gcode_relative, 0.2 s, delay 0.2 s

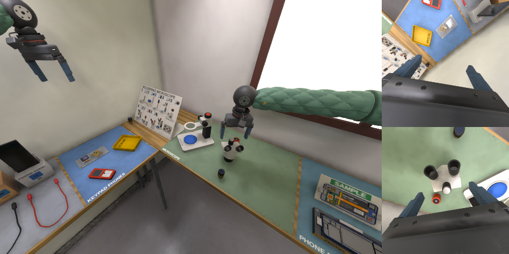R 624 -207 161, 0 0 -100, -1 100 0, 110. L 702 579 415, 0 0 -100, 0 100 0, 110. Base. Head 0 37. Camera 148 3 580, 80 1 -61, 1 -100 0

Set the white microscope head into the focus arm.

T1 G91 G1 X-0.9 Y1.0 Z-5.4 A0.0 B-0.4 C-1.0 S110.0
